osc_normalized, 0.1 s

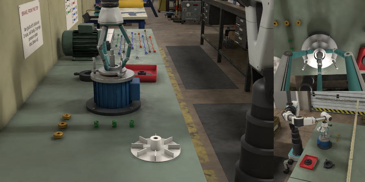R 501 -168 150, 0 0 -100, -53 -85 0, 48, tips 0 -30 198, 26 16 199, -26 16 199. Base. Camera 428 1027 466, -1 -95 -32, -100 1 -1

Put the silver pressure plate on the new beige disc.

[0.000, 0.000, 0.000, 0.000, 0.000, 0.000, 0.49, 0.000, -0.041, 0.009, 0.063, 0.028, 0.019, -0.060, 0.038, 0.019, 0.000, 0.000, 0.000]
